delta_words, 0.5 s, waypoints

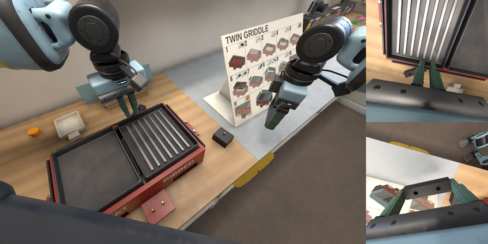R 275 327 309, 1 100 1, -47 1 -88, 99. L -143 293 285, 0 100 0, -81 0 -58, 13. Base. Head 10 50. Camera 430, 0 77 64, 100 0 0

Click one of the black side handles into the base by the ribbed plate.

R left 141 up 24 near 30 ccw 34 close 10 L left 19 down 24 away 148 tipaway 0
